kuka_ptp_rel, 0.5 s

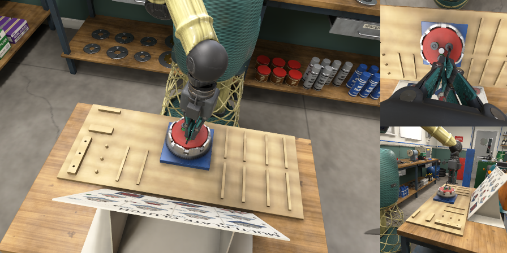R joints 150 1 34 97 -22 -61 50, 692 49 149, 0 -4 -100, 14 99 -4, 4. Torso joints 470. Camera 1171 104 752, -62 -8 -78, -23 97 8

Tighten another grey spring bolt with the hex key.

PTP_REL {A1 3.99, A2 -3.83, A3 -6.90, A4 1.89, A5 9.45, A6 1.63, A7 23.10}
GRIP(0.1)
